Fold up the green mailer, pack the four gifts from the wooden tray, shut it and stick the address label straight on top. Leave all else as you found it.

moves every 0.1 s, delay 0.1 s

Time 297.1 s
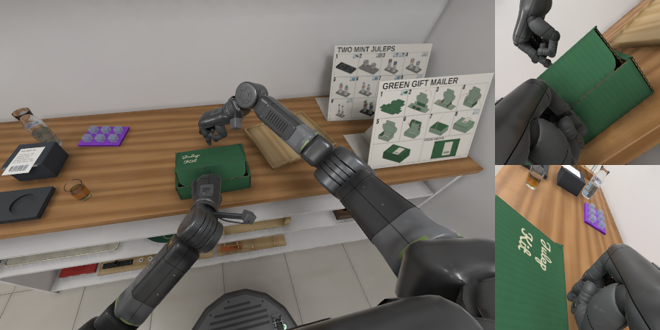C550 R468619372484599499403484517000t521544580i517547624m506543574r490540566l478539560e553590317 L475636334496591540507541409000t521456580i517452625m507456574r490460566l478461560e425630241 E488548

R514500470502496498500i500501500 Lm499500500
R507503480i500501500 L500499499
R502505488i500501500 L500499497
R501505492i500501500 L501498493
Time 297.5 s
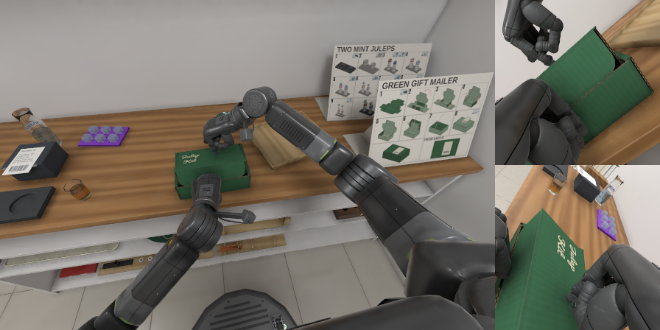C550 R473618361486599503402486511000t521544580i518546624m506543574r490540566l478539560e563593314 L474636334496591540507540409000t521456580i517452625m506456574r490460566l478461560e424630241 E488548

R501507491 L503497485e499501493
R502509489 L504494478501499500500e498502489
R503510486 L498490475502499500500
R504511483 L490486475504500500500
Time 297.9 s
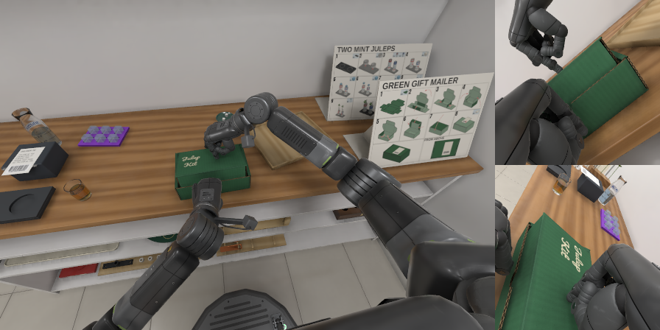C550 R474621357486599502402486511000t521544580i518545624m506543574r490540566l478539560e565595312 L475635329496591541508541409000t521456580i517452625m506456574r490460566l478461560e424631238 E488548

R504511482 L475481479506500500500
R504510483 L464477484508500501500
R503510486i499502501 L456474488510499501500
R502507489 L455474489511499501500e456484476
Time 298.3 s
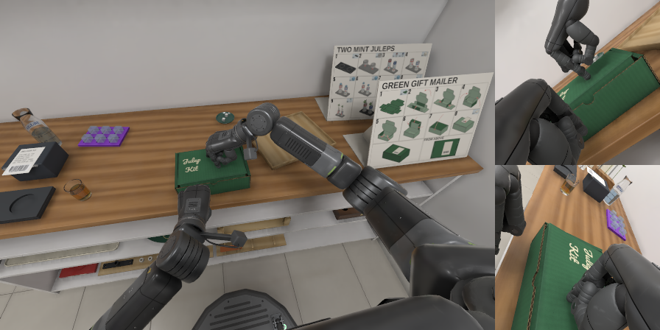C550 R476625351486599502402486511000t521544580i518545624m506543574r490540566l478539560e569598310 L467628322496588547508547412000t521456580i517452625m506456574r490460566l478461560e416630230 E488548

R502490496i499503501 L455475490511499501500e454479476
R505472504500501501500i499504501 L458477492510500501500
R514467516501504503500i499502501 L472485495
R525478523500507504500i500501500 L489493498503500500500
